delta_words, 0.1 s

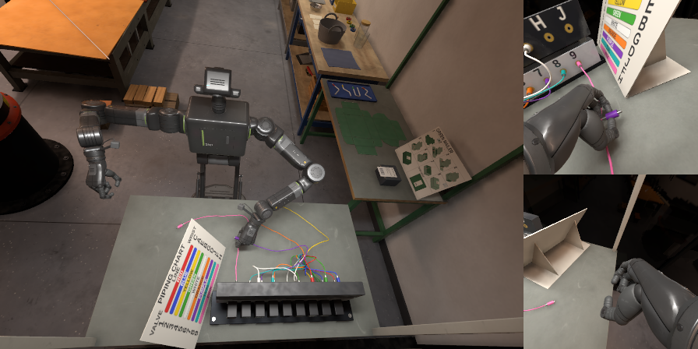R -444 894 482, 36 93 -6, -15 0 -99, 15, tips 17 26 106, 17 68 108, 7 43 74, -10 40 66, -22 39 60. L 58 1176 410, -35 93 7, 20 0 98, 2, tips 17 -34 106, 19 -57 108, 6 -45 63, -10 -43 56, -22 -41 51. Base. Camera 2057, 12 81 57, 99 -15 0

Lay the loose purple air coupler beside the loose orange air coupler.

R tipaway 0 open 1t500500500i500501500m500500499r500500499l500500500 L up 7 tipaway 1 ccw 4 close 2t501492496i500507496m500500500r500500500l500500500 B500500500
